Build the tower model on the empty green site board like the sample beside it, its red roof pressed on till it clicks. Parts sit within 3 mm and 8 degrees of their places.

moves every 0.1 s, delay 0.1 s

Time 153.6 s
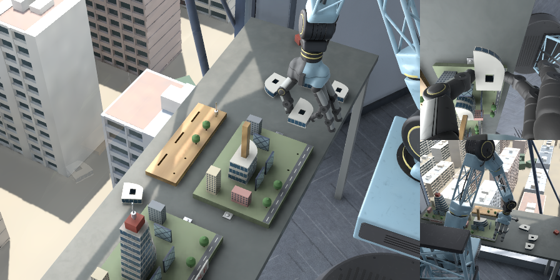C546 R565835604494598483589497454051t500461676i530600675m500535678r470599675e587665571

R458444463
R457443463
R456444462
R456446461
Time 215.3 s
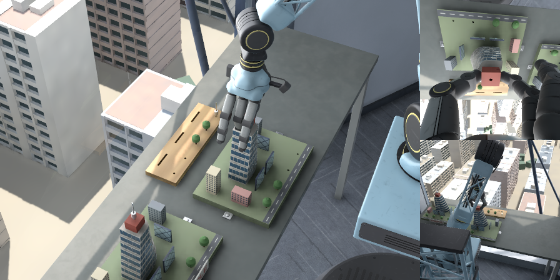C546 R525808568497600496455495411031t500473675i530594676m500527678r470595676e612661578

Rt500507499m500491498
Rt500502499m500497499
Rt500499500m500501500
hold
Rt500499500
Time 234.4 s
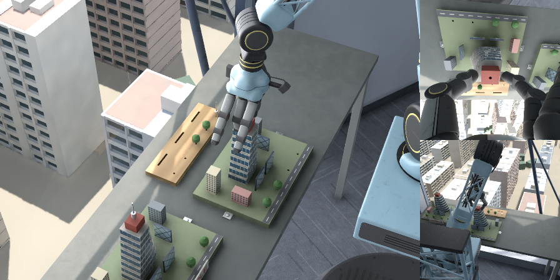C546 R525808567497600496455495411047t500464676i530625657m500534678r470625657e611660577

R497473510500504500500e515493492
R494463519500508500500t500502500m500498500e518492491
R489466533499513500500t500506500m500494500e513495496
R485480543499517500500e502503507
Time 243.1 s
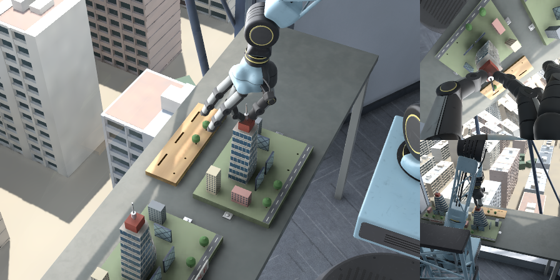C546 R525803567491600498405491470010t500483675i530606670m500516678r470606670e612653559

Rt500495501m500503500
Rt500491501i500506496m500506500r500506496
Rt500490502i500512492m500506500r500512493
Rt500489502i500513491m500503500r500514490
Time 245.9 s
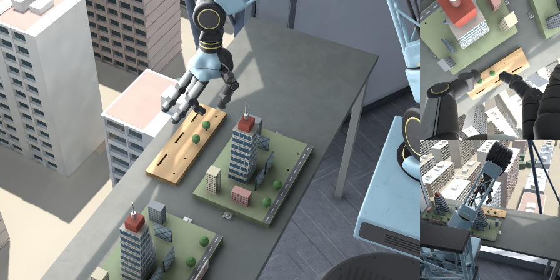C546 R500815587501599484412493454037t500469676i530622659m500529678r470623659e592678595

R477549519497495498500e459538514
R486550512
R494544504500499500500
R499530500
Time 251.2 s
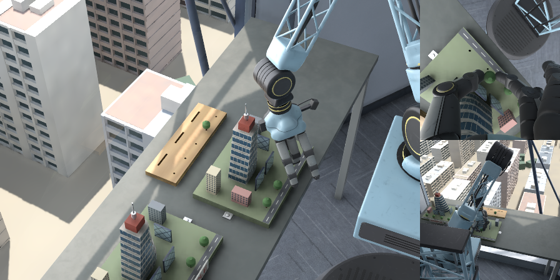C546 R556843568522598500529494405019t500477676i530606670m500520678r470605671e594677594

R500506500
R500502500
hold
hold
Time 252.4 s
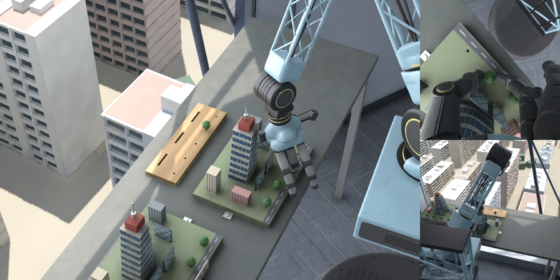C546 R556850568521598503529496404019t500477676i530606670m500520678r470605671e587680595

hold
hold
R500501500
R500503500
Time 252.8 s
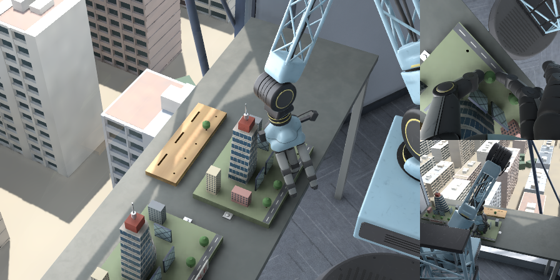C546 R556850568521598503529496404019t500477676i530606670m500520678r470605671e587680595

R500504500
R500504500t500503499m500496499
Rt500501500m500499500
Rt500499500m500501500
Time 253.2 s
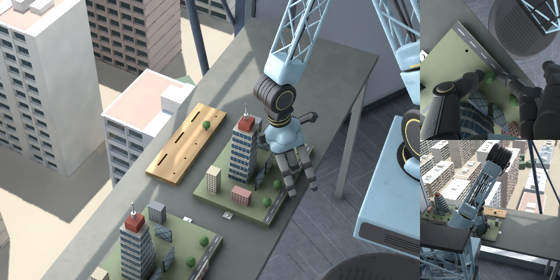C546 R556852568521598503529496404020t500477676i530606670m500520678r470605671e585681596

hold
Rt500499500m500501500
Rt500498500m500501500
Rt500496500m500503500
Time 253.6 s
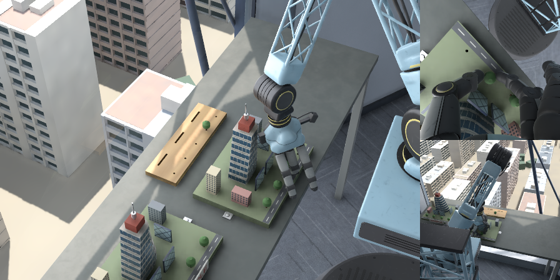C546 R556852568521598503529496404022t500476676i530606670m500522678r470605671e585682596

Rt500494500i500506496m500506500r500506496
Ri500512492r500512492
Ri500513491r500515490
Ri500511492r500513491
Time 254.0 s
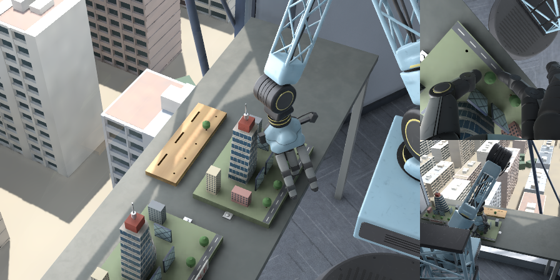C546 R556852568521598503529496404033t500471676i530614665m500527678r470613666e585682596

Ri500508494r500508494
Ri500505496
Rr500502498
hold
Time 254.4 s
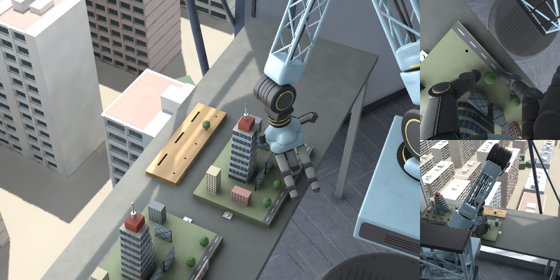C546 R556852568521598503529496404034t500470676i530624658m500528678r470623658e585682596

Ri500503497
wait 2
R500496500
R500488500
R500473500e524481490
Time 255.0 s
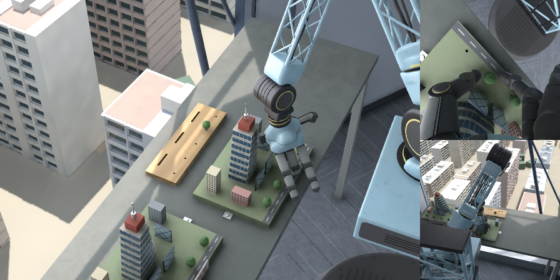C546 R556852568521598503529496404034t500470676i530622659m500528678r470624657e586681595

R500459500e535472484
R500449500e543466476
R500445500500500500500e544465471
R498444501e544468468
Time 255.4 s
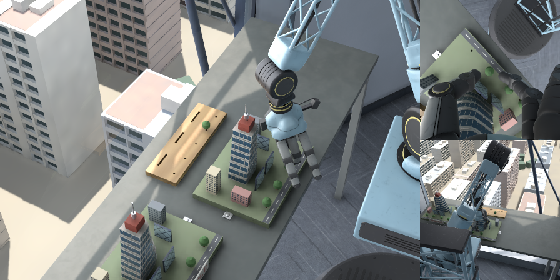C546 R556837568520598503529497404034t500470676i530622659m500528678r470624657e598671589

R493444505
R481444514499503499500
R468443523499505499500t500499500m500501500
R459444530499506500500m500502500
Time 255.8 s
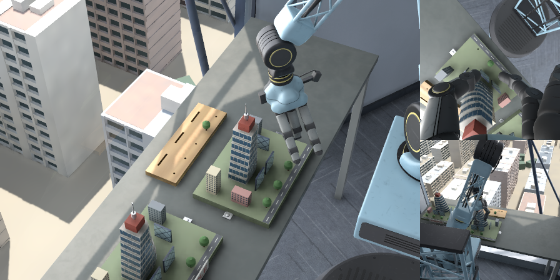C546 R553814570520598503528497404034t500470676i530622659m500528678r470624657e614659576

R455445532499506500500
R453449533499506500500e495507512
R452457534499506499500e487512520
R453476535500506499500e477520530
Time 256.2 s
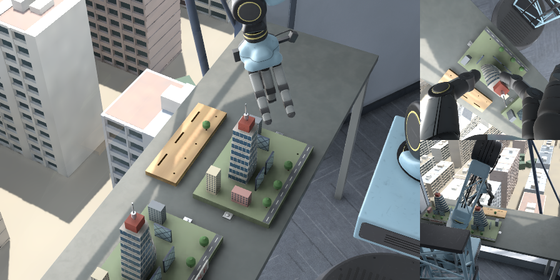C546 R535791582520598500520496402037t500469676i530622659m500529678r470624657e616658575

R453498534500506500500
R454523533500506500500
R455540532500506500500
R455552531501505500500
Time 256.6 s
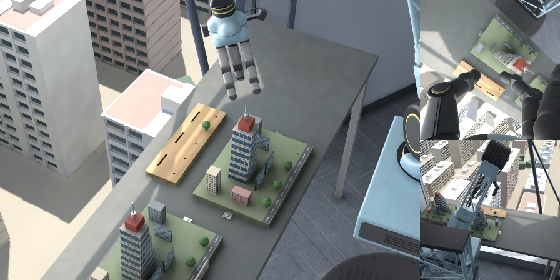C546 R517788596521598497511494401037t500469676i530622659m500529678r470624657e605669589

R457557531501505501500
R466559524501504501500e462546530
R478559516501503501500
R489558507
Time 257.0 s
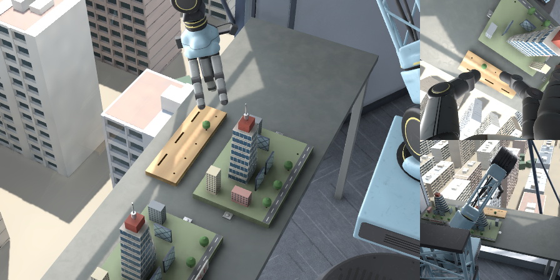C546 R500809607521598495504494400037t500469676i530622659m500529678r470624657e587687603

R496557503
R500555500
R500551500e487526513
R500537500
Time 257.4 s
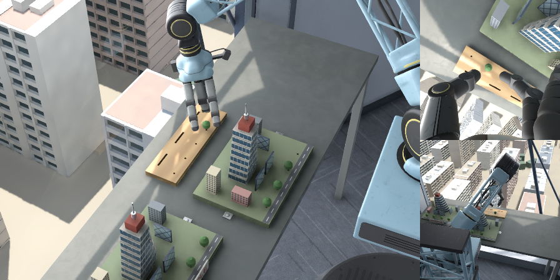C546 R497832609521598495503494400037t500469676i530622659m500529678r470624657e578700609

R500522500
R501508499
hold
R500500500
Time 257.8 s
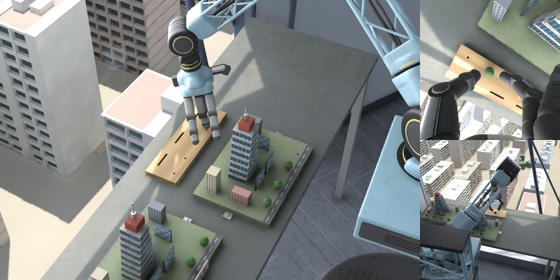C546 R497843609521598495503495400037t500469676i530622659m500529678r470624657e575706612

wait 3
R500500499
R499503498
R500506499
R500512500
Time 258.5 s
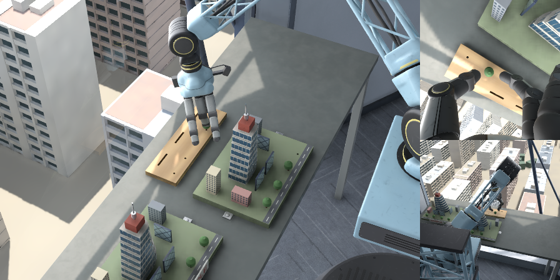C546 R497844609520598495503495400037t500469676i530622659m500529678r470624657e575706612

R500515500
R500517499
R500516500t500502500i500502498m500498500
R501511500t500506500m500494500
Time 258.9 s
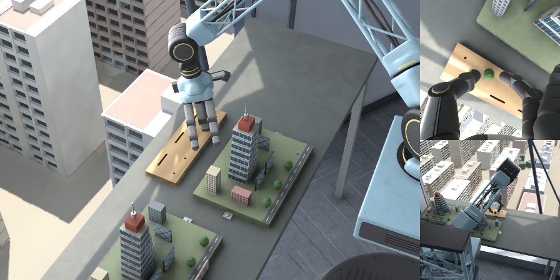C546 R497849609521598495503495400037t500469676i530622659m500529678r470624657e573709612

R500506500t500509500m500491500
Rt500511500i500503497m500489500
Rt500502499m500498499
Rt500504499i500501499m500494498r500497503
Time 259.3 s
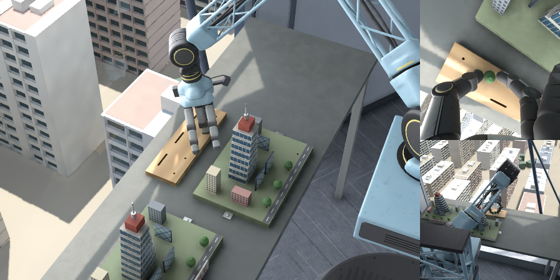C546 R497852609521598495503495400022t500476676i530621660m500522679r470624657e572711613

Ri500498501m500493497r500493506
Rt500504499i500496503r500493506
R500496500i500497502r500492506
R500489500i500499500r500492506
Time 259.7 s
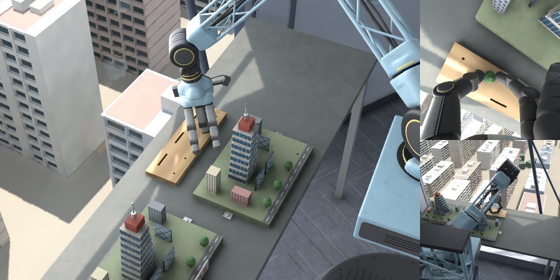C546 R497852609520598495503495400020t500477676i530615665m500520678r470619662e572711613

R500474500r500492505
R500460500i500503498m500495499r500493505e514478493
R500449501e518473491
R500446500500500500500r500496503e518472489
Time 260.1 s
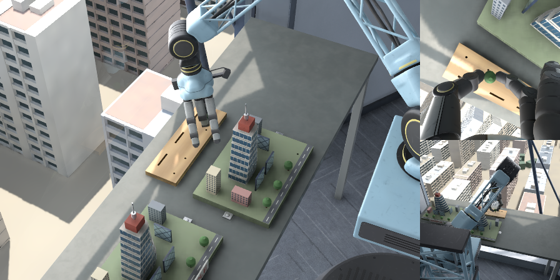C546 R497843609520598496503495400020t500477676i530609669m500520678r470610668e575705611

R503444499e519469487
R509444496r500499500e522468485
R522444491e531462482
R535444487e540457478
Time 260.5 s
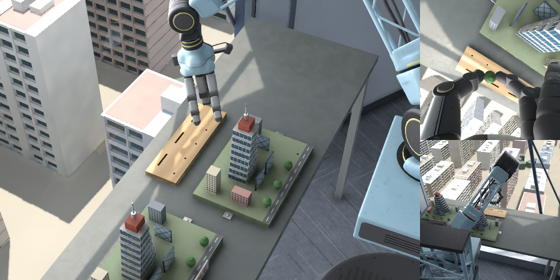C546 R498820608520598496503495400020t500477676i530614666m500520678r470606671e583693606

R545444483r500499500
R549446481
R551452480
R552459480
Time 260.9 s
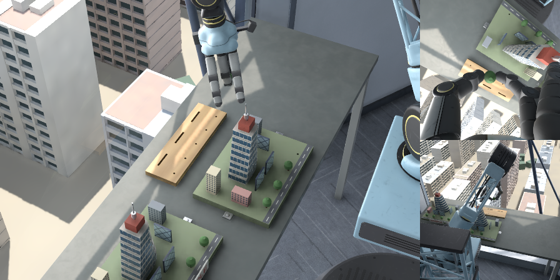C546 R515798602519598497503496400020t500477676i530614666m500520678r470605671e601674594

R552479480
R552501480e533478471
R553526480e524488483
R553542481498500499500
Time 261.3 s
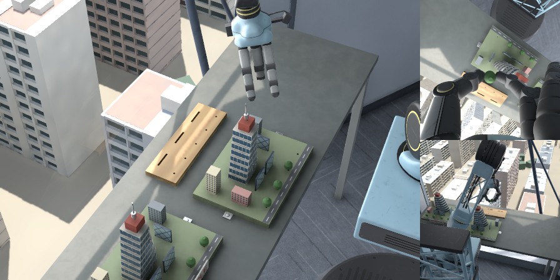C546 R536789594520598497503496400020t500477676i530614666m500520678r470605671e618659578

R552552480
R548555481
R538556485
R524555490
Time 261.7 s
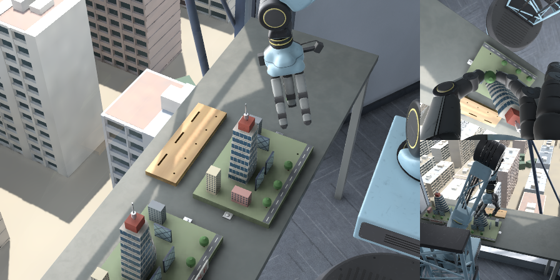C546 R559811585520598495503494400020t500477676i530614666m500520678r470605671e622660579

R511555495
R504555498e470531540
R501553499e467533538
R500549500e467532532
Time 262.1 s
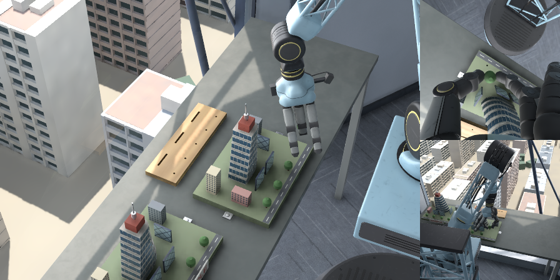C546 R564831583521598495503494400020t500477676i530614666m500520678r470605671e614668591

R500536500501500500500e474523520
R500522500
R500508500
R500502500
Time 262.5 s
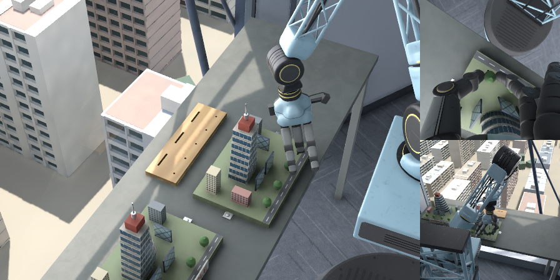C546 R564847583521598495503494400020t500477676i530614666m500520678r470605671e603678601

hold
hold
R500500501499500501500
R500500501498500501500
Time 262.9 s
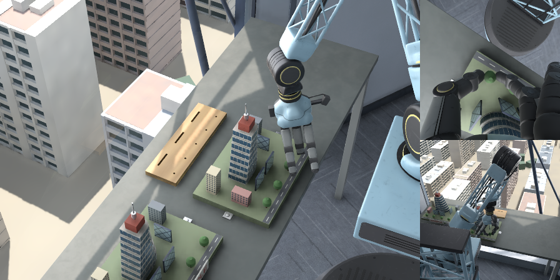C546 R564848583521598495503494400020t500477676i530614666m500520678r470605671e603679601

R500502501498500501500
R500504501
R500506500
R500506500
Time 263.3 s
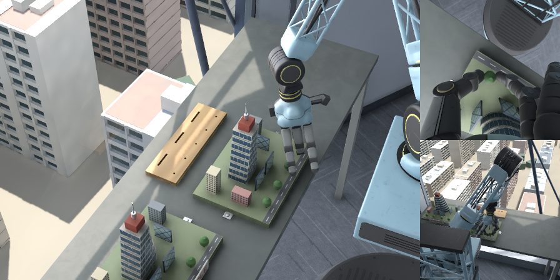C546 R564849584520598493503492400020t500477676i530614666m500520678r470605671e604680602

R500504500
R501502500
hold
hold
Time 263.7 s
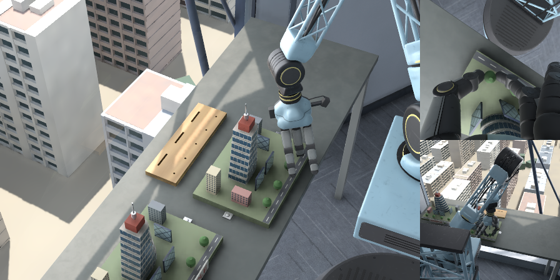C546 R564850584520598493503492400020t500477676i530614666m500520678r470605671e603681603

hold
R500502500
R500503500
R500504500
R500504500m500496499
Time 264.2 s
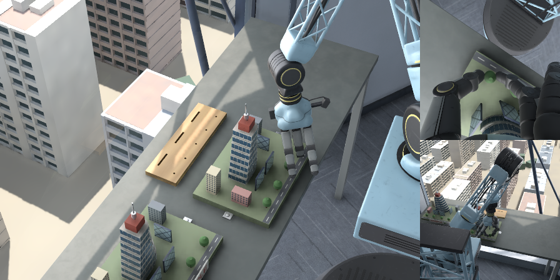C546 R564851584520598493503492400020t500477676i530614666m500520678r470605671e602681604

Rt500501500m500499500
R499501500t500499500m500501500
hold
Rt500499500m500501500
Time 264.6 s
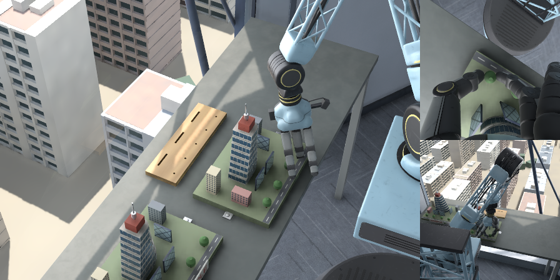C546 R564852584520598493503492400022t500477676i530614666m500522679r470605671e601682604

Rt500498500
Rt500496500m500503500
Rt500494500i500504497m500506500r500506496
Ri500507494r500512493
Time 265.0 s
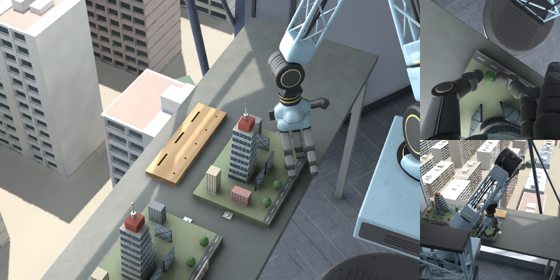C546 R564852584520598493503492400026t500474676i530614666m500523678r470605671e601682604

Ri500506495r500512492
Ri500505496r500511492
Ri500505496r500508493
Ri500505496r500506495
